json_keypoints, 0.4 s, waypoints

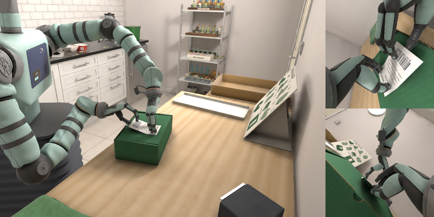R 429 -82 115, 72 -21 -67, 65 -15 74, 19, tips 13 21 104, 18 53 105, 3 53 105. L 503 -108 98, 16 -5 -99, 21 98 -2, 40, tips 12 -13 104, 18 -65 105, 3 -66 105. Base. Camera 429 -884 528, 13 90 -41, 99 -13 2
{"right": {"points": [343.1, -56.8, 195.2, 416.3, -79.1, 100.7, 441.6, -85.0, 129.8], "thumb": [13.3, 21.3, 104.2], "index": [17.6, 52.7, 105.3], "middle": [3.1, 53.3, 105.2]}, "left": {"points": [483.8, -101.5, 216.1, 509.3, -78.7, 97.3, 496.9, -137.4, 98.5], "thumb": [12.5, -13.0, 104.4], "index": [17.6, -65.4, 105.4], "middle": [3.4, -65.7, 105.2]}, "base": [0.0, 0.0, 0.000]}

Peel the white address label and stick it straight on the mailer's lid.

{"right": {"points": [332.7, -52.8, 199.7, 403.9, -74.8, 103.1, 432.7, -81.8, 136.0], "thumb": [12.6, 17.8, 104.1], "index": [17.6, 53.6, 105.4], "middle": [3.1, 54.3, 105.3]}, "left": {"points": [484.2, -101.7, 212.4, 509.9, -78.4, 93.7, 497.4, -137.3, 94.6], "thumb": [12.8, -13.0, 104.4], "index": [17.0, -66.3, 106.0], "middle": [3.2, -65.6, 105.5]}, "base": [0.1, 0.1, 0.000]}
